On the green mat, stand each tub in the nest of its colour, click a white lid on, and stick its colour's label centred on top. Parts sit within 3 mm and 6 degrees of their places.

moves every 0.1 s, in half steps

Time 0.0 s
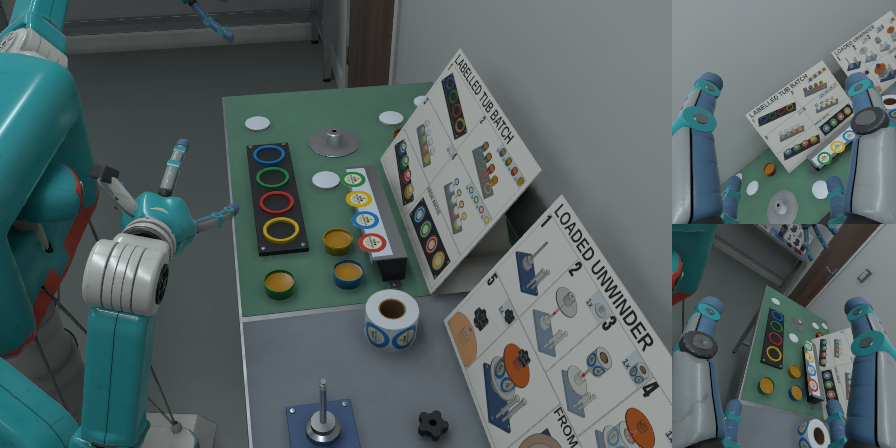C541 R450634419501530595598517494126t500427623i572500623m500572623r428500623e429684349 L457614536596517476482469407126t500573623i573500623m500427623r427500623e354626595

R498498500 L498498500
hold
L500498502498500500500
L502500508496498501500
L502502512494496501500
L503502516492496502500e498514502
L504504522490494502500e503524504
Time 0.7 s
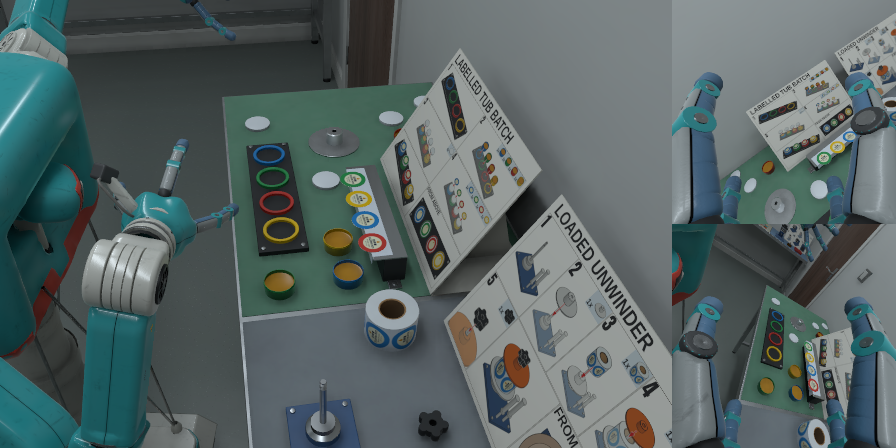C541 R450634419501530595598517494126t500427623i572500623m500572623r428500623e429684349 L458615539596517477484465408126t500573623i573500623m500427623r427500623e353628595

L507506525489494504500e505524503
L509510527487494505500e502520502
L510514531485492505500e502524502
L510516533483492505500e503532504
L512520532479492506500e507536503
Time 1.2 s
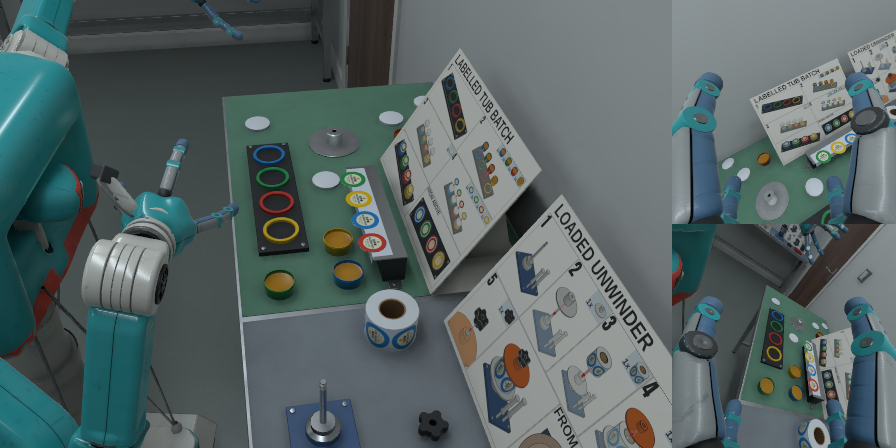C541 R450634419501530595598517494126t500427623i572500623m500572623r428500623e429684349 L461618547596518481492452412126t500573623i573500623m500427623r427500623e354635596

L514526532477492507500e507540503
L518530531475494509500e513544504
L521534526473494509500e516548501
L525538522472494512500e523546502
L525544515472496512500e526552499
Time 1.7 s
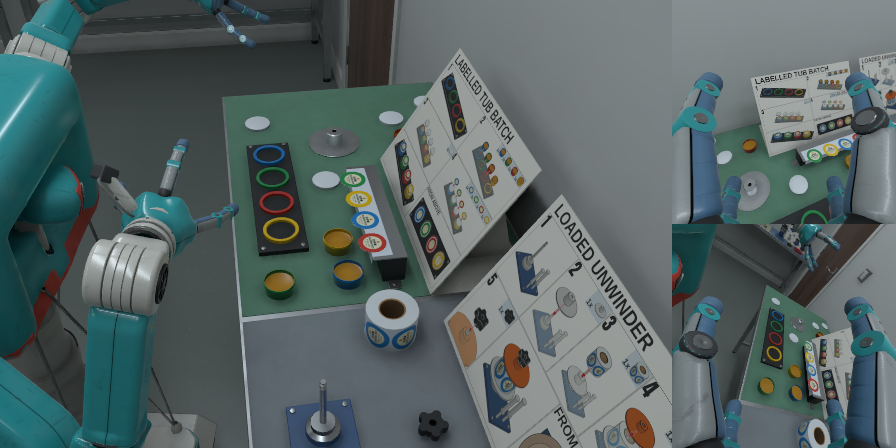C541 R450634419501530595598517494126t500427623i572500623m500572623r428500623e429684349 L467628554596522482502432427126t500573623i573500623m500427623r427500623e358647597

L530550506470500514500e532554498
L534554497470502514500e542554494
L538554487470502516500e546552493
L539558472471506518500e553550490
L543558457471510518500e561550486
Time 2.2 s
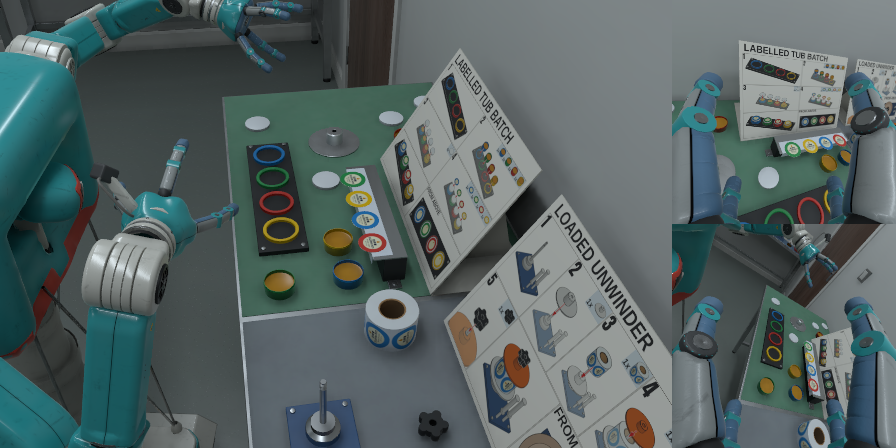C541 R450634419501530595598517494126t500427623i572500623m500572623r428500623e429684349 L476644552592530473512415448126t500573623i573500623m500427623r427500623e370661595

L544558443471512520500e566546483
L543556429476514521500e572540480
L541554415478516523500e579536475
L538550403482518522500e580528472
L532546392486522521500
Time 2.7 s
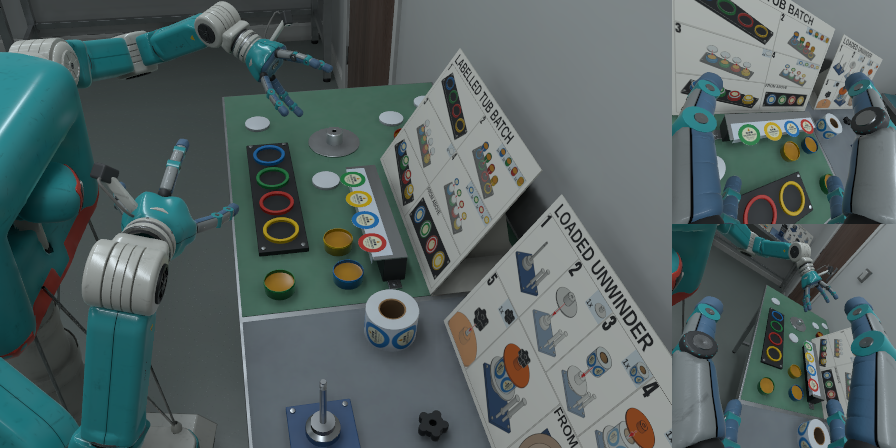C541 R450634419501530595598517494126t500427623i572500623m500572623r428500623e429684349 L488660531580539454524409466126t500573623i573500623m500427623r427500623e390672589

L526544383488524523500
L519540378492524524500e588508461
L510536374498524523500e588494459
L500534374504526520500e585488455
L493532377508526519500e581482454
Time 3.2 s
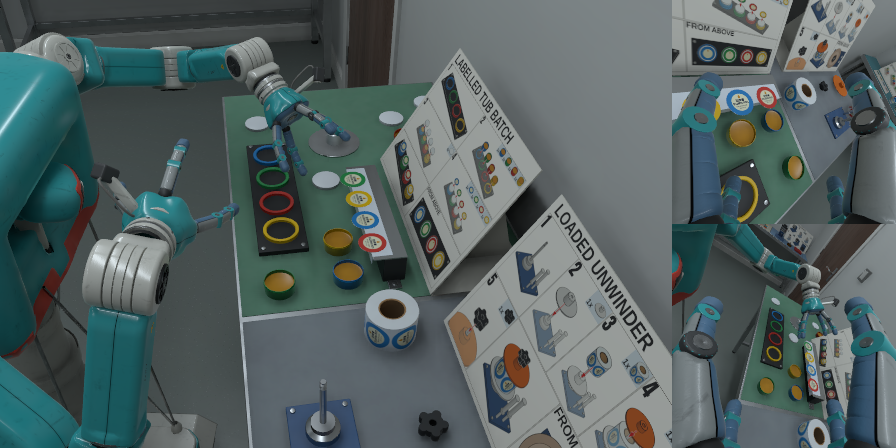C541 R450634419501530595598517494126t500427623i572500623m500572623r428500623e429684349 L493672497557551436535414463126t500573623i573500623m500427623r427500623e414673578

L486532383512524518500e578476450
L481532392515524515500e574470449
L477532403519522513500e569464448
L473532414522520510500e563458447
L473532424524518510500e557454448
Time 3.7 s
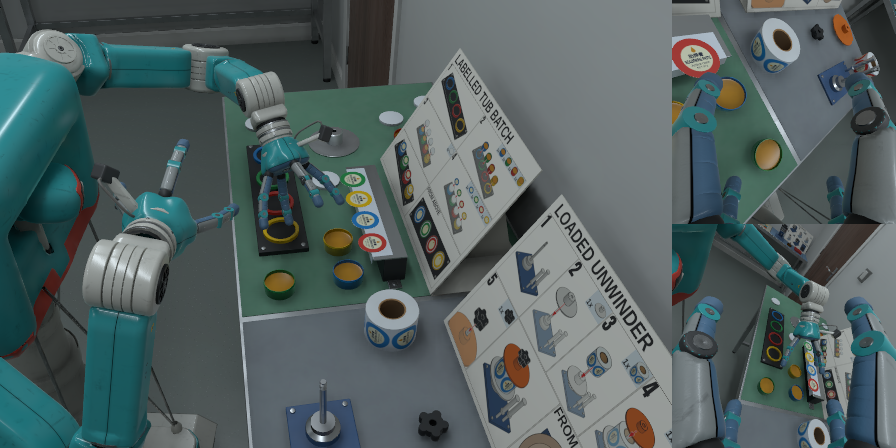C541 R451634419501530595598517494126t500427623i572500623m500572623r428500623e429684349 L488682469535568436537427443126t500573623i573500623m500427623r427500623e434664564

L473532436526516507500e551452447
L476532450527514505500e545450449
L481530463529512501500e538448454
L483528473528510499500e532452455
L488524480528508499500e528456454
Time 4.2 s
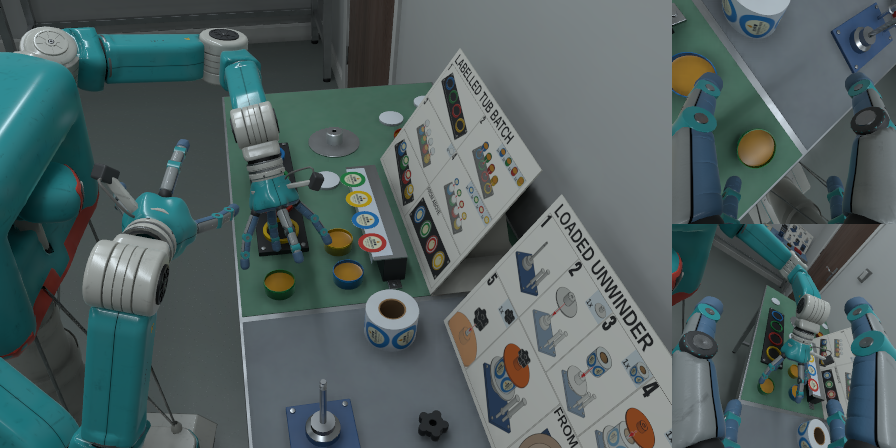C541 R451635419501530595598517494126t500427623i572500623m500572623r428500623e429684349 L482692456525584452531446422126t500573623i573500623m500427623r427500623e446650550

L491522487526506497500e523454459
L495518497526504495500e518456464
L500514502524504495500e514458467
L503512504522502496500e512462467
L503510506519502494500e509466472
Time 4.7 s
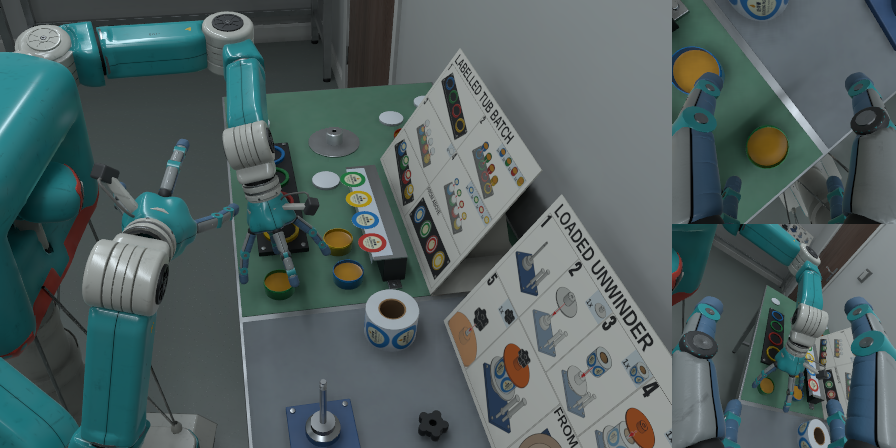C541 R450635419501530595598517494126t500427623i572500623m500572623r428500623e429684349 L482698455527592472526465410126t500573623i573500623m500427623r427500623e451639540

L503506506515502495500e506474478
L503502507513500495500e503476485
L503500507511498496500e503478483
L503498506507500497500e502488489
Le501492494
